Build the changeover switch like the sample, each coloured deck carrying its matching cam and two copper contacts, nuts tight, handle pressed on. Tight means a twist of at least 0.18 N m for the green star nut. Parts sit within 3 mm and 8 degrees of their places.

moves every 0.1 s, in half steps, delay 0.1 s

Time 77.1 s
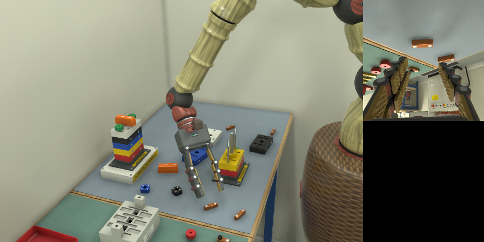C527 R512658456524579444592500539052e556518485

R504488498564498527500
R506490494564498527500
R507496490562500526500
R506502487556500524500
R505502489537500517500
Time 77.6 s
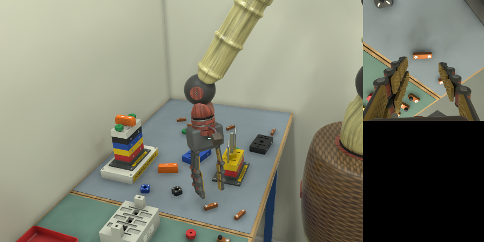C527 R513657454503600492592500540052e573503466

R503500495516500508500
hold
hold
hold
hold
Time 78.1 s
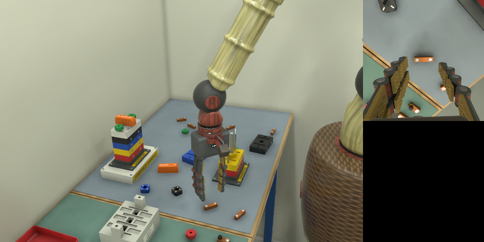C527 R513658454500600499592501540052e574503464

R503498499
hold
R502498501
hold
hold
R504512498
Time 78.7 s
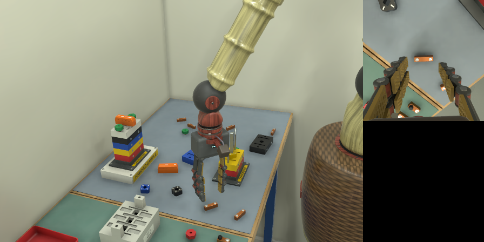C527 R513658453500600499592500540052e574503464

R504526498
R504524498
R502506501502500501500
hold
hold
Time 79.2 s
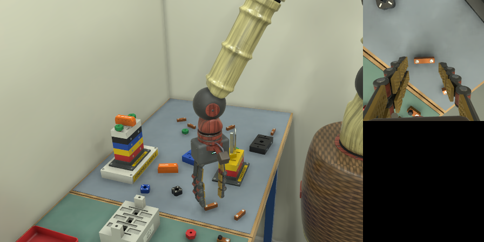C527 R513662453500600500592500540052e572505463

hold
hold
hold
R499498502
hold
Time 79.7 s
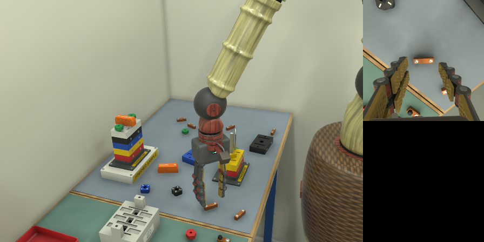C527 R513662453500600500592500540052e572505463

hold
R503496502
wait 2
R504510500
R506522499
R508528498
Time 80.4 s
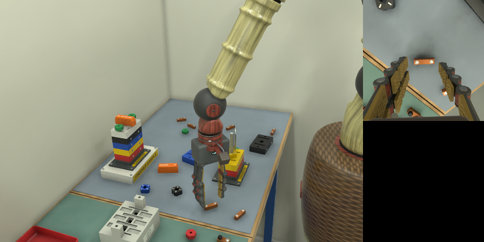C527 R513664453500600500592500540052e570506462

R504524500500500500483
R502518501
R502512501
hold
hold
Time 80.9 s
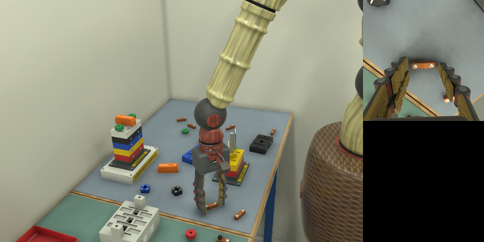C527 R514669453500600500592500540048e567509462

R502496501
R502498501
hold
R502498501500500500494
hold
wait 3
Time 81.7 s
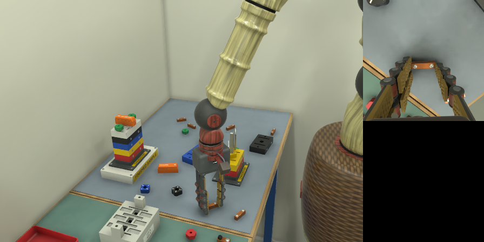C527 R514669453500600500592500540039e567509462

hold
hold
R503474502500502500490
R505448508500506500500
R511416524499514502500
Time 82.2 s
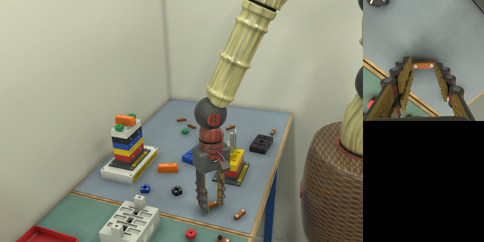C527 R513665453500600500592500538038e570507462

R522398543498524499500
R530390564498536499500
R536392580501546498500
R540400593501552498500
R543406599501554498500
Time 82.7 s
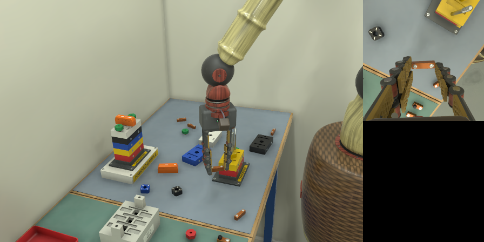C527 R520640469499600499600501507038e592493471

R546418606502554497500
R548430610502552497500
R548450610502544497500
R547472604501534498500
R538506582503522499500
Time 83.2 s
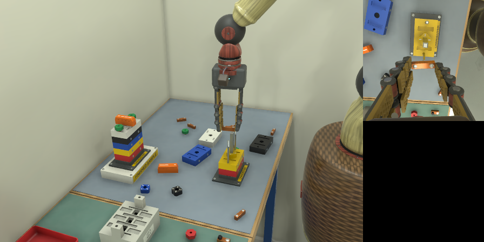C527 R531625495500600498595500468038e608487476

R525536557503514499500
R513574528
R505596510
R504596500
R503578499
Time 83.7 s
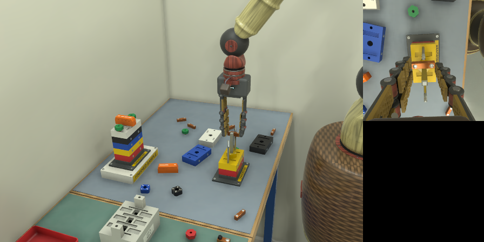C527 R534643502501600499593499462038e597492482

R503554499
R504536500
R504518500
hold
hold
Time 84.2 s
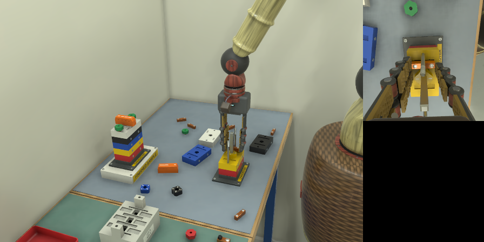C527 R534652502500600500593500462038e591496484

hold
R502498501
R500502500
R501506498
R503508499
R504506500
R503502502
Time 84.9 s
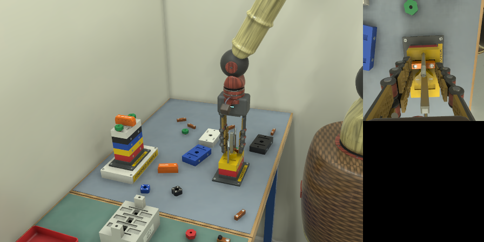C527 R534653502500600500593500462038e589497484

hold
hold
hold
R503498499500500500510
hold
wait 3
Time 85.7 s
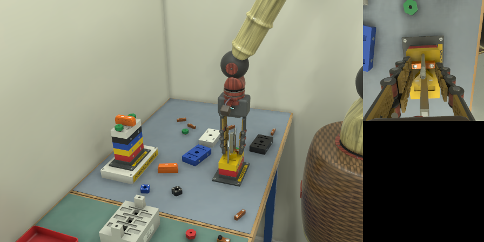C527 R534654502500600500593500462039e589497484

hold
hold
hold
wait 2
R502474501
R502446501
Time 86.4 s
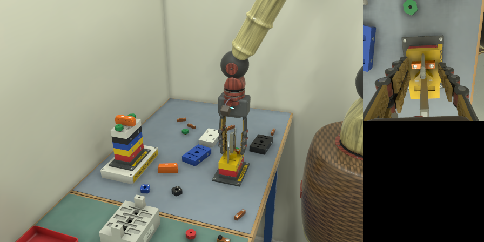C527 R534654502500600500593500462049e589497484

R502412501
R503394502500500500503
R499396509500502500500
R494412520
R481442547499504497500
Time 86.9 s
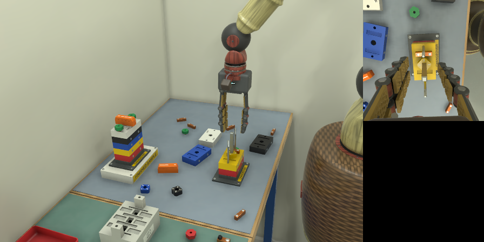C527 R534630503499600500592501462050e605488479

R466464578499508497500
R456494605499512497500
R449512619500516500500
R450528625502520501500
R450534625502522501500
